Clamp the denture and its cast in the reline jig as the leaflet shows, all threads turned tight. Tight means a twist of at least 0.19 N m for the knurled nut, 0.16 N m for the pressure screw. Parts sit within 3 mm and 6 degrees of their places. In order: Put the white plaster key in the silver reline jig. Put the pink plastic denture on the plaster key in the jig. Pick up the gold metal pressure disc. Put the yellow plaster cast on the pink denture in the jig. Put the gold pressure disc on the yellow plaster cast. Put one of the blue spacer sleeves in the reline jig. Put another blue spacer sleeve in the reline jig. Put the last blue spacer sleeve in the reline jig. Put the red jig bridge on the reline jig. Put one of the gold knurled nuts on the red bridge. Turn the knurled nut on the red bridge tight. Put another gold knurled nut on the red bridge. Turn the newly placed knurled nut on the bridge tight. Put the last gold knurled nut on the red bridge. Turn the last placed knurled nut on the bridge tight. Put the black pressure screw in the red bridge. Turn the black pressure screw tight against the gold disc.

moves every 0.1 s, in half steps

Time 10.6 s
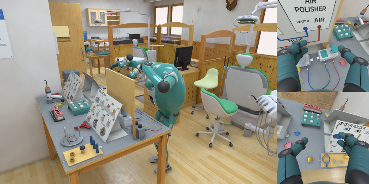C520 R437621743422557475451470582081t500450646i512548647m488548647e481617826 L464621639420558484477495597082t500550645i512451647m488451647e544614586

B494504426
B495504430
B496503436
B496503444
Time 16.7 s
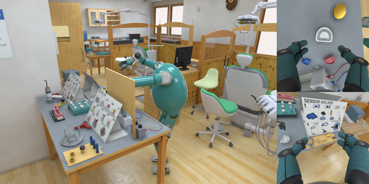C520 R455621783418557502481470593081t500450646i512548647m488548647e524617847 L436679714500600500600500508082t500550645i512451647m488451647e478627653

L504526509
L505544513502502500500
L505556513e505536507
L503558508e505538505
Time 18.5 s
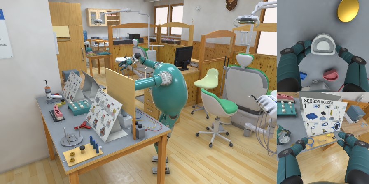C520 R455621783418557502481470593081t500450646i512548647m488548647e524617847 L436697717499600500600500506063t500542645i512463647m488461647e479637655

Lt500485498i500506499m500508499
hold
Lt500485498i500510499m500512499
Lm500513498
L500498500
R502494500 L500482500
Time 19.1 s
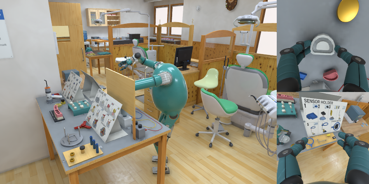C520 R455621783418557502481470593081t500450646i512548647m488548647e524617847 L436697717500600500600500506061t500539645i512463647m488460647e479637655

R504486499 L500458498
R506476499 L501430496500498502500
R508468499 L505410493501494504500
R510462498 L508392486501486508500
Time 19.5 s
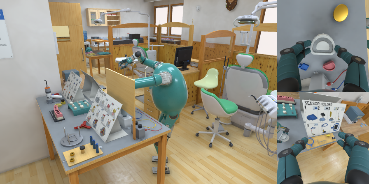C520 R457617783418557502481470593081t500450646i512548647m488548647e523614847 L437683716498600501600502508061t500539645i512463647m488460647e478630653

R512460498 L511386480502480512500
R512460498 L517384472505474515500
R512460498 L520388466508468519500
R512458498 L523390457510462523500e517440438
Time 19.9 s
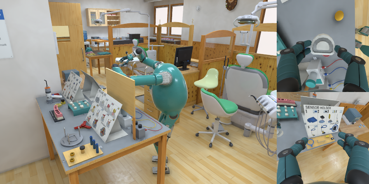C520 R459608782418557501480470593081t500450646i512548647m488548647e522610845 L440659710485599503595513527061t500539645i512463647m488460647e479618643

R512458498 L526392453513458526500e522434433
R512458498e503464495 L528392452517456527500e527440436
R510462498e512458498 L528396452519456525500
R510456498e511460496 L528392452521458527500e540436442
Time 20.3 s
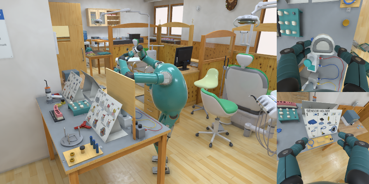C520 R461600782418558501480470593081t500450646i512548647m488548647e523603844 L444638701467594506580525554061t500539645i512463647m488460647e485606629

R512460498e509462496 L528394452523460526500e546434441
R512460498e511462496 L527396450525460526500e545446447
R510458498e507468495 L527396450529460523500e544458453
R512456498e506466491 L526392453531462525500
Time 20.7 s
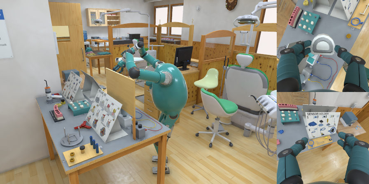C520 R464589781418557501480470593081t500450646i512548647m488548647e524595843 L451611689444582509550525583061t500539645i512463647m488460647e495594617

R512460498e511466494 L526396453533464524500
R510460500e506470491 L526396453535466524500
R512458498e502474489 L526396453535468524500
R510466498e502478491 L523410459530474521500
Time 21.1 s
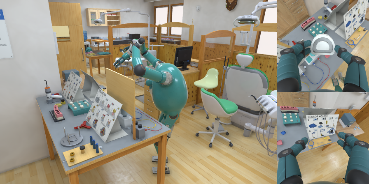C520 R467581781418557501480470593081t500450646i512548647m488548647e526588841 L456588679427568511523508597061t500539645i512463647m488460647e505587609

R508472499500502500500e505478493 L518426466526480518500
R504480499e506484497 L512450477519486513500
R502488500e508488501 L508468486512492508500
R500494500 L503484493507496505500
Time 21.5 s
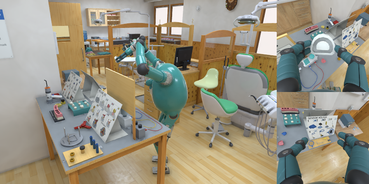C520 R468576780418557502481470593081t500450646i512548647m488548647e527584840 L459576673419558512512495599061t500539645i512463647m488460647e510585605

hold
hold
hold
hold
B499501499
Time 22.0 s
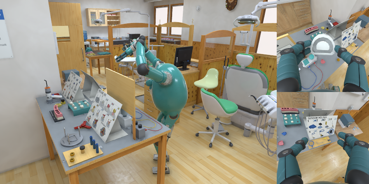C520 R468576780418558502481470593081t500450646i512548647m488548647e527584840 L459576673419557512511494599061t500539645i512463647m488460647e510585605

B495502496
B490504492
B484507487
B478510483
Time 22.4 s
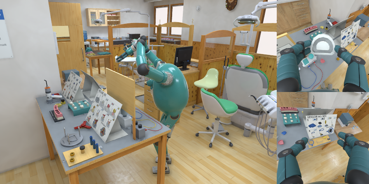C520 R472576781418558503483470594081t500450646i512548647m488548647e534584839 L461576674419557514513494599061t500539645i512463647m488460647e511585604

B473512479
B469514474
B464516470
B460518467
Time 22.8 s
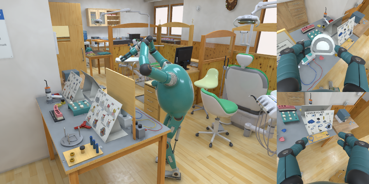C520 R490576781419558510490470595081t500450646i512548647m488548647e556584834 L471576675421557520521494598061t500539645i512463647m488460647e515585602

B455521463
R504498497 B451523460
L501500496500500500500 B448525457
B445526455
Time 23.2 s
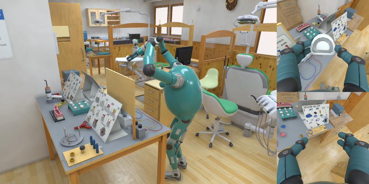C520 R518576779420557519501470595081t500450646i512548647m488548647e589584824 L487576676424557529532494594061t500539645i512463647m488460647e522585598

L500500500 B442527452
B440529450
B438530448
L499500496 B436531446
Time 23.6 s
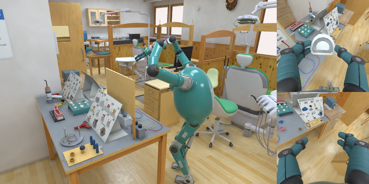C520 R553576771424557531516470594081t500450646i512548647m488548647e629584805 L506576674429558541546495589061t500539645i512463647m488460647e528585592

B435532446
B434532445
B433532445
B433532445
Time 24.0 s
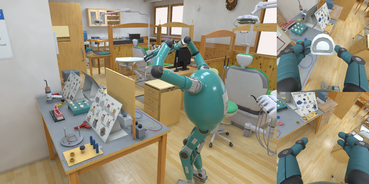C520 R589576757430557543531470590081t500450646i512548647m488548647e670584777 L526576669437558552560495580061t500539645i512463647m488460647e535585584

B434532445
R498500498500500500500 B435531446
B437531447
B438530448
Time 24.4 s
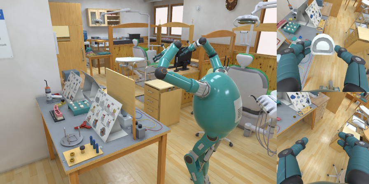C520 R621576737438557554545470584081t500450646i512548647m488548647e705584744 L546576660446558561572495569061t500539645i512463647m488460647e540585575

B440528450
B443527453
B446526456
B449524458
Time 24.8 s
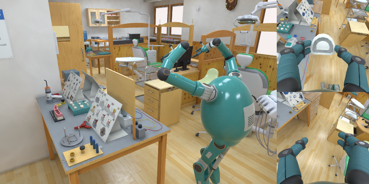C520 R644576717446557561556470577081t500450646i512548647m488548647e731584710 L560575651454557568581495559061t500539645i512463647m488460647e544585567

B453522461
B457520464
B461518468
B465515472
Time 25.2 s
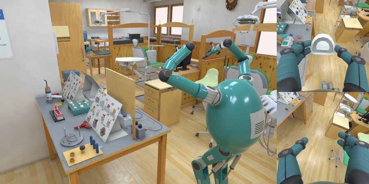C520 R662576698453557567564470570081t500450646i512548647m488548647e747584682 L571576642462557573587494549061t500539645i512463647m488460647e545585560

B470513475
B475511479
B480509484
B486506489
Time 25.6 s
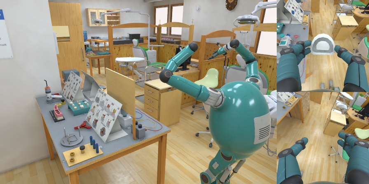C520 R673576684458557571570470565081t500450646i512548647m488548647e755584665 L577576635468557575590494542061t500539645i512463647m488460647e546585556

B492504493
B496502497
hold
hold
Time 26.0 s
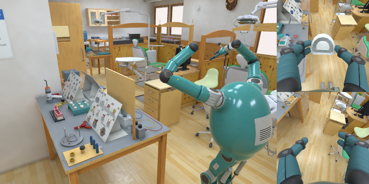C520 R675576682459557571570470564081t500450646i512548647m488548647e756584661 L578576634469557576591494541061t500539645i512463647m488460647e546585556

hold
hold
hold
B499502505
B497506515
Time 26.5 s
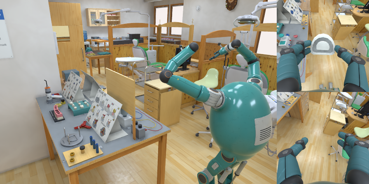C520 R674576682459557571570470565081t500450646i512548647m488548647e756584661 L578576634469557576591495542061t500539645i512463647m488460647e546585555

B494510526
B491514537
B489517546
B487520555
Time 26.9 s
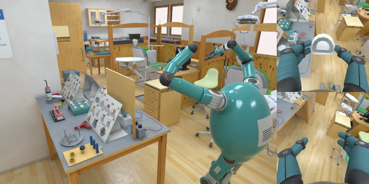C520 R658576675452557566563470572081t500450646i512548647m488548647e741584663 L567576617461557572586494551061t500539645i512463647m488460647e544585536

B484523562
B483525568
B482527573
B481528577
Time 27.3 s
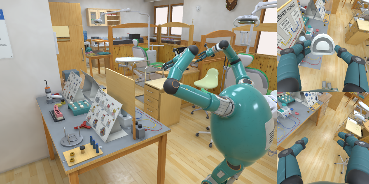C520 R629576658439557555547470583081t500450646i512548647m488548647e713584663 L552576583447557563574494567061t500539645i512463647m488460647e545585498

B480528579
B480528579
B480528578
B481528576
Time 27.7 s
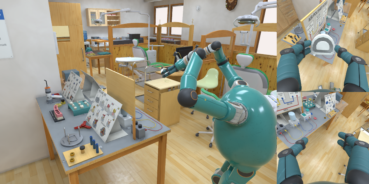C520 R601576630428558539526470592081t500450646i512548647m488548647e681584656 L544576539434557548556494583061t500539645i512463647m488460647e557585455

B482526572
B484524566
B486522559
B488519552
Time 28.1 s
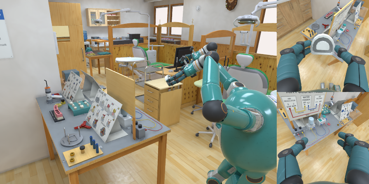C520 R582576602422557524507470595081t500450646i512548647m488548647e656584643 L545576501426557534538494592061t500539645i512463647m488460647e575585422

B489516544
B492512534
B495509523
B497505512
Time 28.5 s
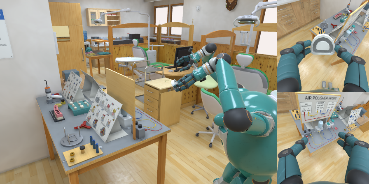C520 R575576586420557515497470595081t500450646i512548647m488548647e644584635 L549576481422557526528494596061t500539645i512463647m488460647e587585406

hold
hold
hold
hold
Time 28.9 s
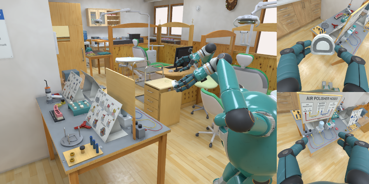C520 R575576585419557515496470595081t500450646i512548647m488548647e643584634 L549576481422557525527494596061t500539645i512463647m488460647e588585405

hold
hold
B506502496
B516506490
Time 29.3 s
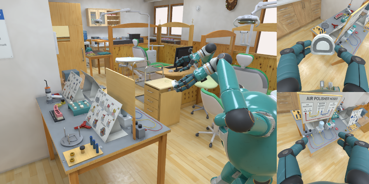C520 R575576585419557515497470595081t500450646i512548647m488548647e643584634 L549575481422557526528494596061t500539645i512463647m488460647e587585406

B528511483
B539516477
B548519472
B554521468
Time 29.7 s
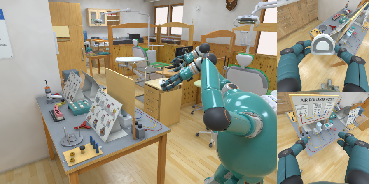C520 R563576589421557520503470595081t500450646i512548647m488548647e635584634 L530576487424557531534494594061t500539645i512463647m488460647e563585409

B558522465
B560523464
B560523464
B557522466
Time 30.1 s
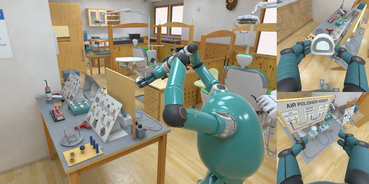C520 R545576597423557529513470595081t500450646i512548647m488548647e621584634 L501576499428558539544494590061t500539645i512463647m488460647e526585418

B551520469
B544517473
B535514478
B524510485
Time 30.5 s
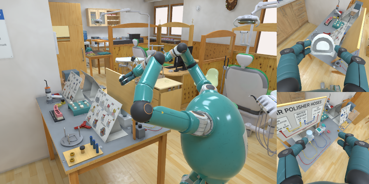C520 R531576605426558535521470593081t500450646i512548647m488548647e610584635 L479576511431558544551494586061t500539645i512463647m488460647e498585428

B513505492
hold
hold
B500500500
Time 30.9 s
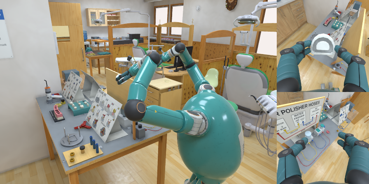C520 R530576606426557536522470593081t500450646i512548647m488548647e609584635 L477576513432557546552494585061t500539645i512463647m488460647e493585430

B503501498
B504502498
B505503497
B506503497
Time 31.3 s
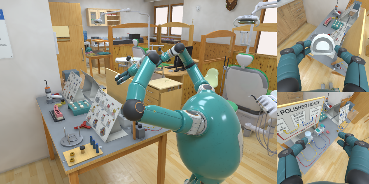C520 R528576607427558536523470593081t500450646i512548647m488548647e608584635 L475576514432558546553494585061t500539645i512463647m488460647e492585430

B506502496
B506502496
B507503496
B508504496
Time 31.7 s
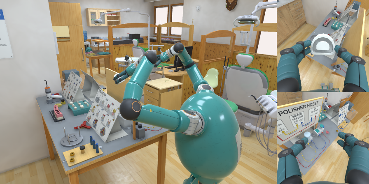C520 R527576608427557537524470592081t500450646i512548647m488548647e607584635 L472576516433557547554495584061t500539645i512463647m488460647e488585432

B508504495
B509503494
B509503494
B509504495
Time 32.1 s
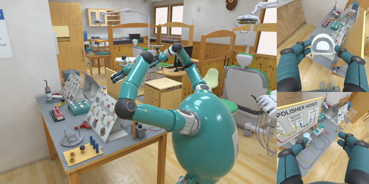C520 R525576609428557538525470592081t500450646i512548647m488548647e605584636 L469576518433557548555494583061t500539645i512463647m488460647e482585434

B510504495
B510504494
B510504493
B510504494
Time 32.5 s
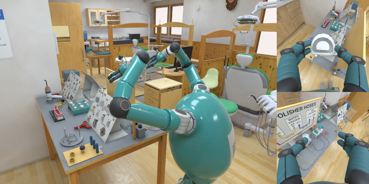C520 R522576612428557540527470592081t500450646i512548647m488548647e602584636 L464576521434557549557494582061t500539645i512463647m488460647e477585437

B510504494
B510504494
B509504494
B509504494
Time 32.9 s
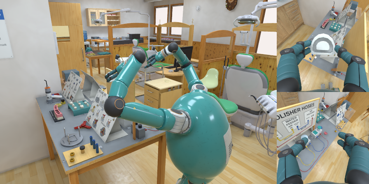C520 R519576614429557541529470591081t500450646i512548647m488548647e600584637 L460576524435557550558494581061t500539645i512463647m488460647e471585440

B509504495
B509504495
B508503495
B508503495
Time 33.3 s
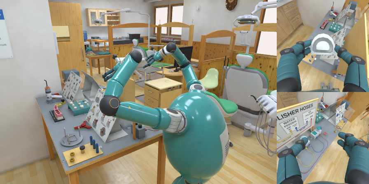C520 R517576615430557542530470591081t500450646i512548647m488548647e598584637 L456576527436557551559494580061t500539645i512463647m488460647e466585442

B507503496
B506503496
B505502497
B505502497
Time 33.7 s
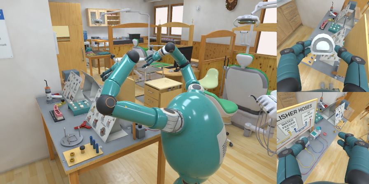C520 R515576616430557543531470590081t500450646i512548647m488548647e597584637 L453576529437557552560494580061t500539645i512463647m488460647e462585444

B504502498
B503501498
B502501498
hold
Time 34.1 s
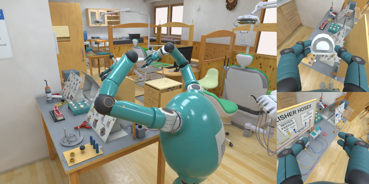C520 R514576617431557543532470590081t500450646i512548647m488548647e596584638 L452576530437557552561494579061t500539645i512463647m488460647e460585445

B501500500
hold
hold
hold
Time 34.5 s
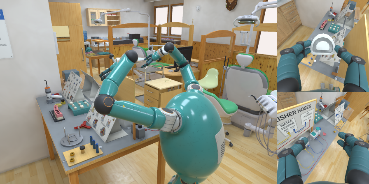C520 R514576618431557543532470590081t500450646i512548647m488548647e596584638 L452576530437557552561494579061t500539645i512463647m488460647e460585445

hold
hold
hold
hold
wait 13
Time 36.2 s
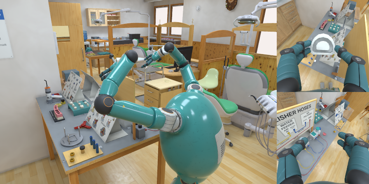C520 R514576617431557543532470590081t500450646i512548647m488548647e596584638 L452576530437557552561494579061t500539645i512463647m488460647e460585445

B501503495
B504509487
B507517477
B510523468
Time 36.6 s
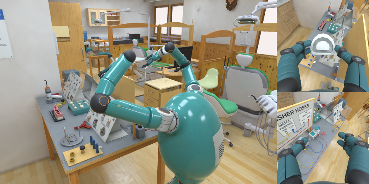C520 R515576618433557547536470588081t500450646i512548647m488548647e597584635 L449575533440557555565495576061t500539645i512463647m488460647e454585448

B513528460
B515531456
B516532453
B515532453
